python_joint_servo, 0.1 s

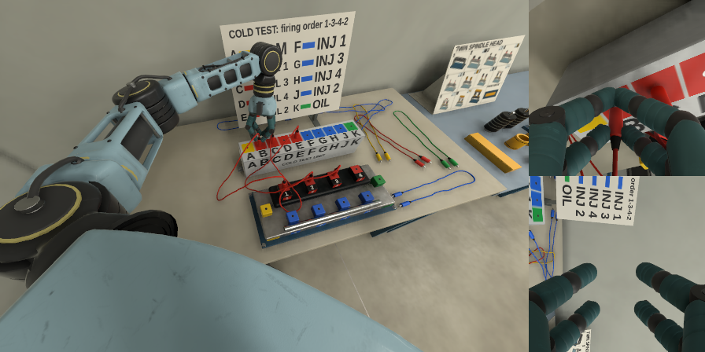R joints 76 97 -60 114 144 -36 -50, 509 -290 1238, 70 69 -21, 8 21 97, 30, tips 19 -23 131, 19 23 131, -19 23 131, -19 -23 131. L joints 77 38 -75 74 90 -105 138, 506 221 953, -27 -5 -96, 20 -98 -1, 0, tips 19 3 129, 19 -6 130, -19 -12 131, -19 10 131. Torso joints 705. Base. Head 25 58. Camera 114 27 1390, 48 22 -85, 42 -91 0
right.servo_j([1.324, 1.685, -1.047, 1.998, 2.506, -0.627, -0.876])
right.gripper.move(0.030)
right.move_thumb(0.019, -0.023, 0.131)
right.move_index(0.019, 0.023, 0.131)
right.move_middle(-0.019, 0.023, 0.131)
right.move_ring(-0.019, -0.023, 0.131)
left.servo_j([1.350, 0.661, -1.310, 1.294, 1.574, -1.833, 2.414])
left.gripper.move(0.000)
left.move_thumb(0.019, 0.003, 0.129)
left.move_index(0.019, -0.006, 0.130)
left.move_middle(-0.019, -0.012, 0.131)
left.move_ring(-0.019, 0.010, 0.131)
torso.move(0.705)
base.move(0.000, 0.000, 0.000)
head.move(0.430, 1.013)

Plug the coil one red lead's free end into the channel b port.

right.servo_j([1.322, 1.676, -1.045, 1.991, 2.497, -0.628, -0.870])
right.move_thumb(0.019, -0.023, 0.130)
left.servo_j([1.333, 0.649, -1.318, 1.272, 1.557, -1.811, 2.400])
left.move_thumb(0.019, -0.022, 0.111)
left.move_index(0.019, 0.032, 0.099)
left.move_middle(-0.019, 0.030, 0.098)
left.move_ring(-0.019, -0.031, 0.098)
